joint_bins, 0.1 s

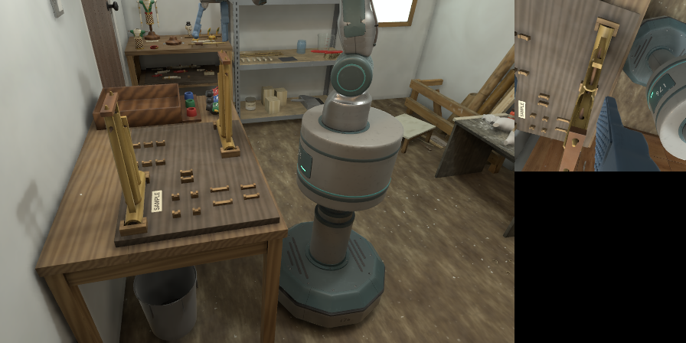R joints 27 5 103 13 80 -124, 423 -141 1107, -1 26 -97, -100 -6 0, 74. Torso joints 101. Base. Camera 515 975 1356, -15 -81 -56, -98 18 2

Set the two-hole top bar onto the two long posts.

130 130 125 128 130 126 241 128 128 128 128
